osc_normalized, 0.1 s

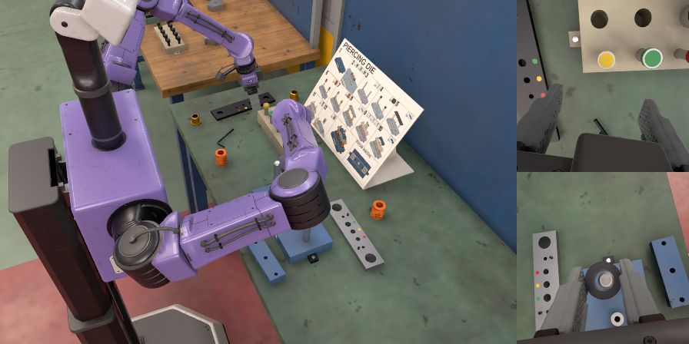R 470 -96 195, 3 -56 -82, -100 -6 0, 35. L 513 436 119, 18 -4 -98, -16 -99 1, 80. Base. Camera 91 -775 1077, 24 66 -71, 94 -34 -1

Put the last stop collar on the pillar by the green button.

[0.000, 0.000, 0.000, 0.000, 0.000, 0.000, 1.00, 0.020, 0.129, -0.043, -0.005, 0.055, 0.086, -0.71, 0.000, 0.000, 0.000]
